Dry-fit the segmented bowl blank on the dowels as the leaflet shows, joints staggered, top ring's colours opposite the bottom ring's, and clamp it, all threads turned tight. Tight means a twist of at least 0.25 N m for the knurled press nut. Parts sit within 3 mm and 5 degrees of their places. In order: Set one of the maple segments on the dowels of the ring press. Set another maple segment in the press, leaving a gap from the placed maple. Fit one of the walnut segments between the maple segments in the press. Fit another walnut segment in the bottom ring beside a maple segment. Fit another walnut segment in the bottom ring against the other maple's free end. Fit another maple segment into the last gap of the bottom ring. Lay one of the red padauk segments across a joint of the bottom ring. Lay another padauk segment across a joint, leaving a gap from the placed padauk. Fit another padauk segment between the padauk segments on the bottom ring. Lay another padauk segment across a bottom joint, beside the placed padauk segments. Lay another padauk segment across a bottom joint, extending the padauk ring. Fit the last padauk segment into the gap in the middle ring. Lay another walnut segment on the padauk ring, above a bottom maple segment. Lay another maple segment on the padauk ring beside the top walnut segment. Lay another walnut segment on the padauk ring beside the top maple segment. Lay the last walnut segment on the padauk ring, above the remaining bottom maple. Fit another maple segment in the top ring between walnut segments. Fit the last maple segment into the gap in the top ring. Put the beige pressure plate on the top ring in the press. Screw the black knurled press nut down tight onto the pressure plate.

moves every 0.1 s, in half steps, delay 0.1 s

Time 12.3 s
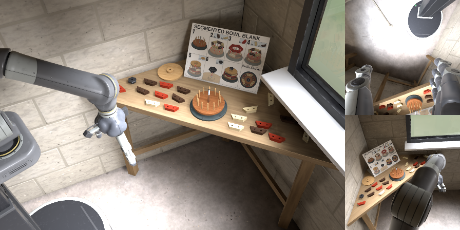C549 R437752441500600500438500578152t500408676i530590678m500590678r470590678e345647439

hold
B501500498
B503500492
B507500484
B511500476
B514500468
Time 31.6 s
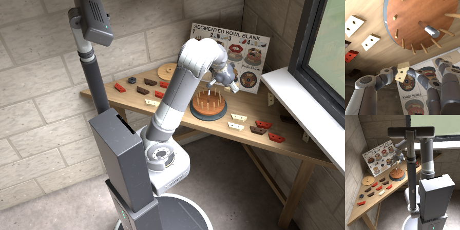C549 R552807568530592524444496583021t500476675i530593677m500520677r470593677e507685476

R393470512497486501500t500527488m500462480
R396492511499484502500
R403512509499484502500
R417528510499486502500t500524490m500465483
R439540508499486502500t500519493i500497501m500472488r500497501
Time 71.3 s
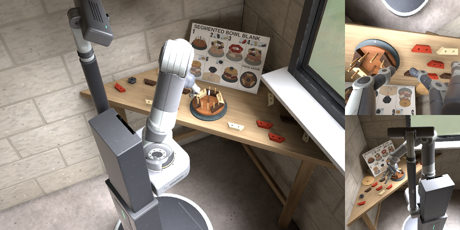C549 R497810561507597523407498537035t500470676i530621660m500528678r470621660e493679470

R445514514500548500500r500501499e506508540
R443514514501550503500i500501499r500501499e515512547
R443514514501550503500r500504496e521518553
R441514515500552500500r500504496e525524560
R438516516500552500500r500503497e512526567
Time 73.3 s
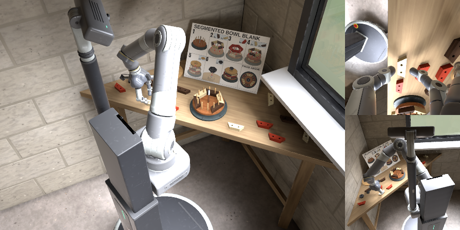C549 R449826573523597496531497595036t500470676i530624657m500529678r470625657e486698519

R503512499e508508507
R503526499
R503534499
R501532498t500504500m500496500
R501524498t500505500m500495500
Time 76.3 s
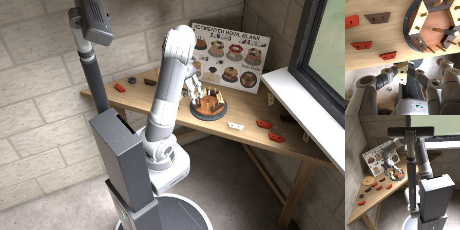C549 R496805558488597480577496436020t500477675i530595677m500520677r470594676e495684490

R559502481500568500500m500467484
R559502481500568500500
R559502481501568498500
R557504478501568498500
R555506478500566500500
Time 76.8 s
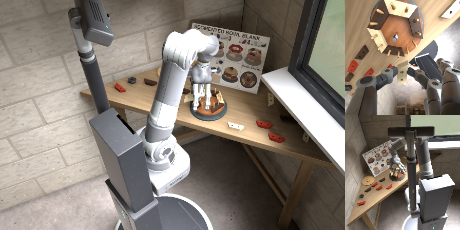C549 R512805553479597492520496402020t500477675i530595677m500520677r470594676e496683483

R552506481500560500500
R547508483500554500500
R535510488501544498500
R526510489501532498500
R519510493500520500500
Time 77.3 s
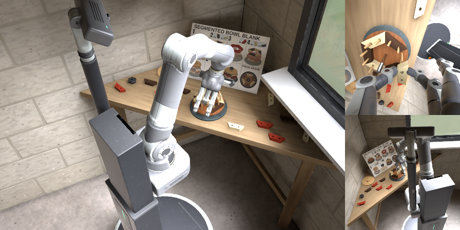C549 R524808549478597504469496405020t500477675i530595677m500520677r470594676e497682480

R511512497500512500500
R505508497500506500500t500519492i500499500m500470486
Rt500514495i500498501m500478491r500498501
Rt500509497i500497501m500485494
Ri500499500r500499501
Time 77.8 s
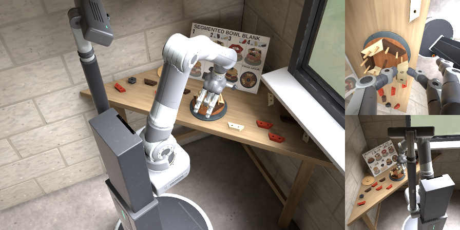C549 R527810548478597506461496408021t500476675i530593677m500521678r470593677e498682480

Rm500484494
Rt500510497i500502499m500483494r500501500
Rm500482493r500501499
Rt500511496
hold
R500502500499502502500m500483494
R499504502499502504500
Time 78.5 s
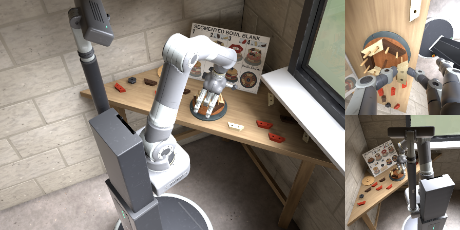C549 R527810548478597505461496408021t500476675i530594677m500521678r470594676e497682480

R499510502
R500518500
R499524497
R499530497e520508504
R498534499
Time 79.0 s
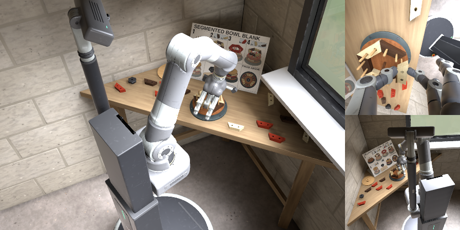C549 R527814548476597505461495408021t500476675i530594677m500521678r470594676e500683481

R498534499t500513495m500479491
R498532499t500516494m500475489
R498530499m500474489
R498522499t500515495m500476490
R498514499m500477491
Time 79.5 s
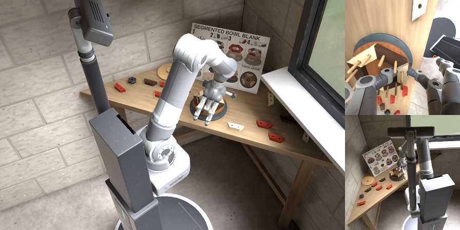C549 R527823548476597505461495408021t500476675i530594677m500520677r470594676e506686484

Rt500513496m500479492
Rt500511496m500481493
Rt500510497m500482494
Rm500483494
Rt500507498m500488496
Rt500502500m500496499
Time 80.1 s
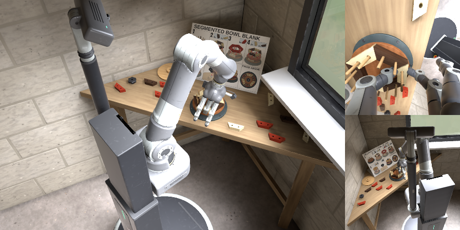C549 R527823548476597506460496408021t500477675i530594677m500521678r470594676e506686485

R498502499t500499500m500501500
Rt500498500m500502500
R498496499t500497500m500503500
R498476499t500495500m500504500
R498456499500498500500t500494500i500515492m500505500r500514493
R491438503500492500500t500496500i500520489r500517491
R480432510499486497500i500521488r500521488
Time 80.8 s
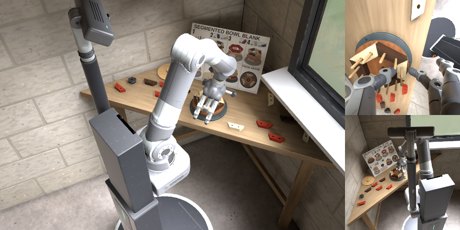C549 R526818548476597505461496408031t500471675i530596675m500526678r470597675e503685483

R465446518499478496500i500517488r500518488
R450462524497468495500i500511491r500513490
R438470531497458495500r500508493
R428472536498450493500i500503497
R416474539499444491500i500503497
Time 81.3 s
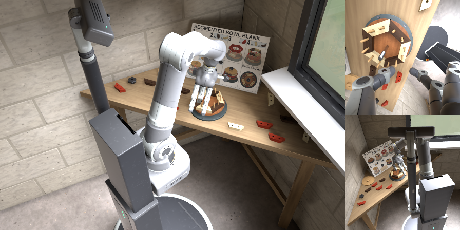C549 R515805553480598499485496401036t500469675i530618663m500528678r470622659e493681481

R408476540501440490500i500503497
R405478541503438490500
R407482542503438490500i500505496
R407488542505438491500i500506495e490504520
R407492542507438492500e493504521
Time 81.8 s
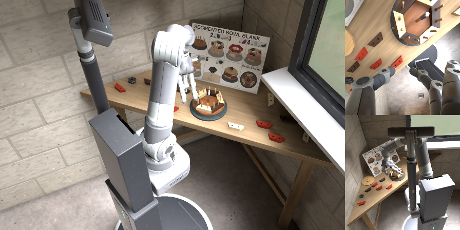C549 R491798564493599492542495409036t500469675i530616665m500528678r470624657e486681485

R408494540509438492500i500505496
R405496541508440494500i500505496
R405500541508440494500i500505496
R408506540510438495500i500504497
R408510538511438497500
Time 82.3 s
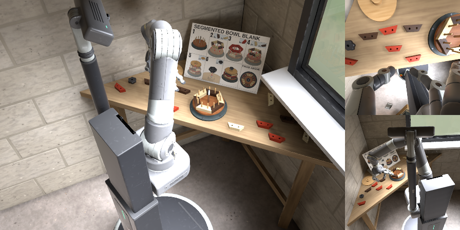C549 R465797576504600497586495448036t500469675i530622659m500528678r470624657e484683492

R408516538513438500500
R408526540513438500500
R410534541512440502500
R410544541511438504500e502534559
R412554539511438504500e502542566
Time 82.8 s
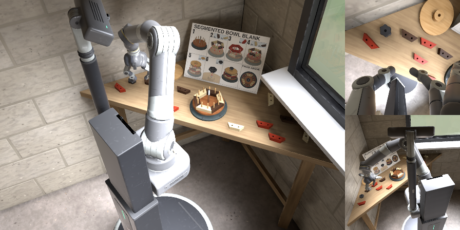C549 R439803587504599510600496506036t500469675i530624658m500528678r470624657e482688505

R414562540511440506500e499548569
R415564538511442506500e497552568
R429560532511452506500
R448552526508462507500
R467540517505476506500
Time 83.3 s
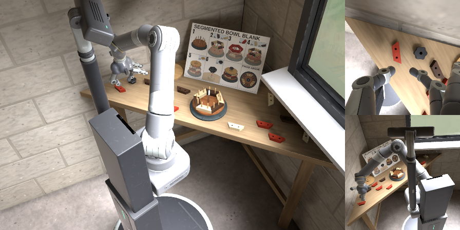C549 R415819598492598518582496558036t500469675i530624658m500528678r470624657e480702524

R482528509503488503500
R495514503
hold
R504500501501500503500
R502500501
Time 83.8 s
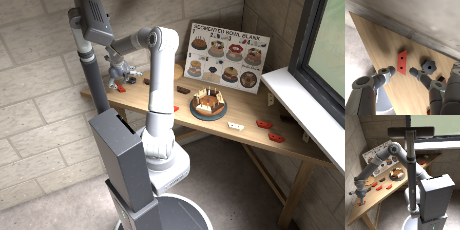C549 R410826600488597519574496568036t500469675i530624658m500528678r470624657e480707529

R500500500500500500500
hold
hold
R503500499
R503502499
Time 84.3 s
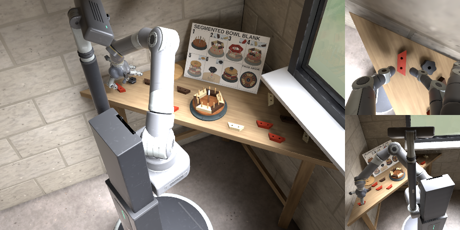C549 R410826600487597519573496568036t500469675i530624658m500528678r470624657e480707529

R499512497
R498522499
R498530499
R498530499t500503501m500496500
R499524497t500509501m500495500
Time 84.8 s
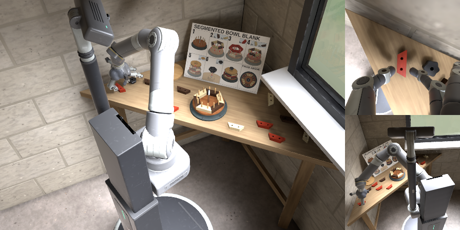C549 R410830600487597519573496568036t500469675i530624658m500528678r470624657e479709531

R500516500t500506500m500495500
Rt500505500m500495500
Rt500501500m500498500
Rt500511496i500499501m500484494r500497503
Rt500522492i500496504m500469486r500493506
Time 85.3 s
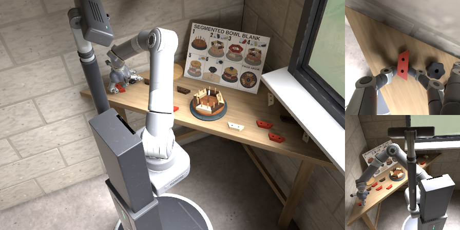C549 R409833600487597519573497568025t500474676i530624658m500523678r470624657e479710532

R504502501t500530486i500492507m500460478
R508486501501498498500t500529487i500491507r500492506
R516468497501492498500i500492506m500460479r500492506
R532460491500482500500t500523491i500492506m500467484r500492506
R555466486500472500500t500517494i500492505m500474489r500492505e564488476
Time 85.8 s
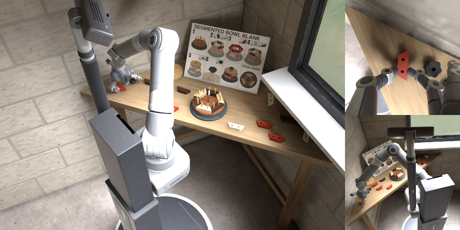C549 R411830600487597519572496570020t500477675i530614666m500521677r470615665e480708530

R579472481500460500500t500519493i500492505m500472488r500492505
R597476478499450502500t500522491i500495503m500468485r500492505
R606478475497444501500t500525489i500495503m500465482r500492505
R611478474498442499500t500527488i500495503m500462480r500493504
R611478474498440499500t500526488i500496502r500496502e597518457
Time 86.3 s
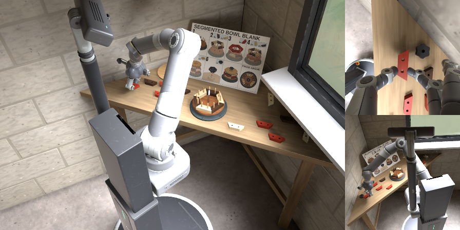C549 R433822594481597513538496592020t500477675i530605672m500521677r470603673e503706521

R610480472497440501500e595528459
R611480474497442501500i500498501m500462481r500498500e587530458
R611480474498442499500e571526460
R611478474498440499500t500525489i500497501m500463481r500497501e556520461
R613478473498440499500e544514461
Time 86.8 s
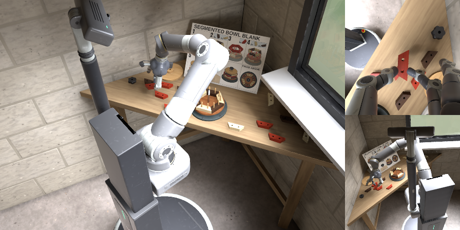C549 R463816587477597501483495598020t500478675i530600674m500521677r470597675e527712508

R615480473498438499500e534510465
R615478473496438499500i500497501r500498501e527508469
R613478473497440497500e521504473
R612480472499440497500
R605484474498442499500
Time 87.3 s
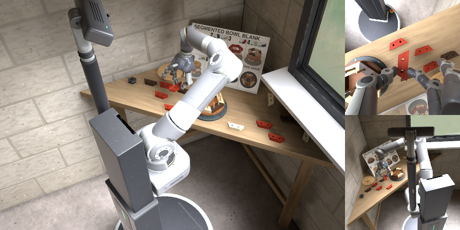C549 R495810579481597488431495572020t500477675i530596676m500521677r470595676e537714497

R584490480496454499500
R559498487499468497500
R537506491499480497500
R523508495499490497500
R511506499499496497500
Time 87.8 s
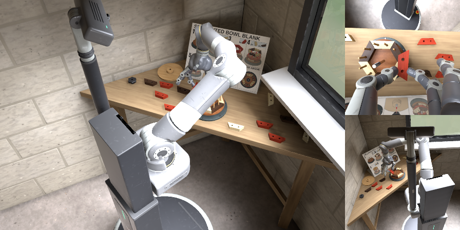C549 R515808574487597481409495541020t500477675i530595676m500521677r470594676e539714493

Rt500522491i500498501m500467484r500499500
Rt500517494i500496502m500475490r500496501
Rt500511496i500495502m500483494
Ri500498501r500499501
Rt500511496i500501499r500502500
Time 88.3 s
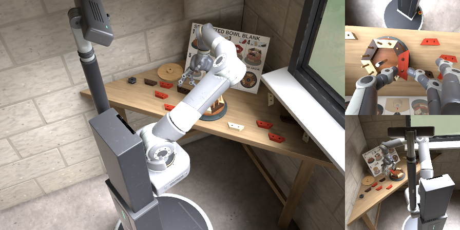C549 R517809573488597481408496540021t500477675i530592677m500521678r470591677e539714493

hold
hold
R500500500498498508500
R502502501496496513500
R504506499497498510500t500512496i500502500m500481493r500501499
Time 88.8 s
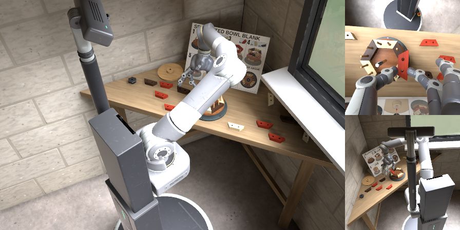C549 R516809573485597479408494539021t500477675i530593677m500521678r470593677e540715493

R501508498t500515495m500477491
R498512499t500511497i500500501m500483494
R500518500i500499500
R500524500t500511496
R497528501m500484494e513520504
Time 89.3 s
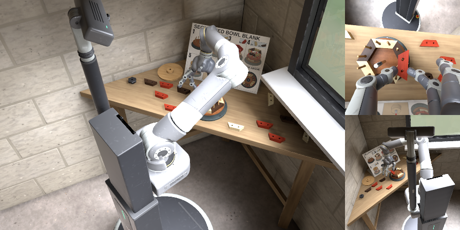C549 R517813573482596478408492538021t500477676i530594677m500521678r470594676e541717494

R497528501t500511496e513520504
R499528502i500501500m500483494
R497520501t500509497i500499500m500487495r500499501
R498512499t500507498i500499500m500491497
Rm500490497
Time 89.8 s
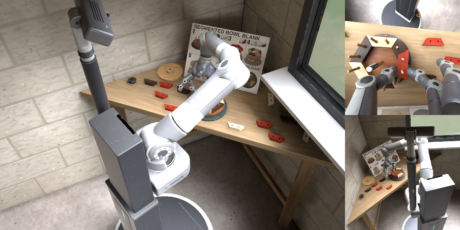C549 R517819573482596478408492538022t500476676i530593677m500521678r470594676e544721496

Ri500501500
Rt500508497m500488496r500501499
Rt500509497
Rt500507498m500490497
Rt500502499m500497499r500500501
R499500502t500499500m500501500r500499501
Rt500498500m500502500
R500494500t500497500m500503500
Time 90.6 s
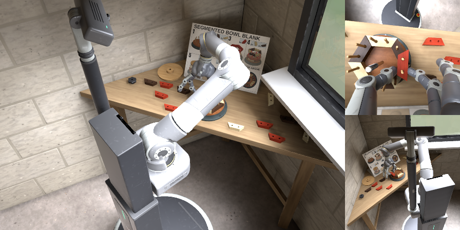C549 R516820574482596478408492538025t500475676i530594677m500522678r470594677e544722496

R500474500t500496500m500504500
R501452498t500495500i500515492m500505500r500515492
R503430497502502501500i500517491r500521488
R511414493503508499500t500498500i500517490r500521487e483460467
R532418479506520495500i500516489r500516489
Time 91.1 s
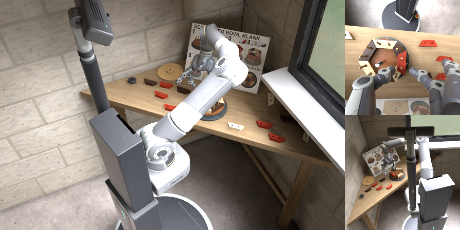C549 R517807573482596480409491539035t500469676i530607670m500528678r470608669e541716493

R555436465508532494500i500514489r500512491
R571474453511542491500i500511491r500509493
R579512447512546487500e504480409
R579528447511548485500e504486415
R579528449511548485500e494484427
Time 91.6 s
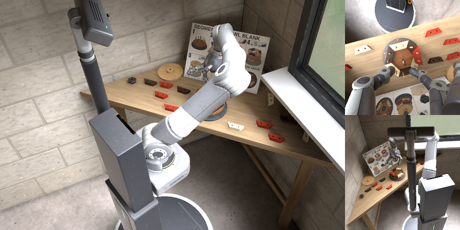C549 R534799562487599496427493569036t500469676i530623658m500528678r470624657e540706472

R576526451509546484500e486482437
R576524451507546483500i500501500
R579524449506548481500
R581526448504548480500
R583530449502550480500e481484481
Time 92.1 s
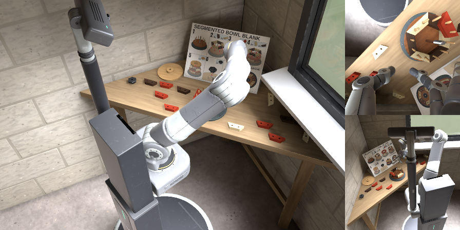C549 R557806549503600506465496594036t500469676i530625657m500528678r470624657e536701456

R584536447500552479500e487488494
R586544447498552479500e493494510
R583548451496550478500e502500521
R575550456496546480500e510508528
R561546465495538484500e516514528
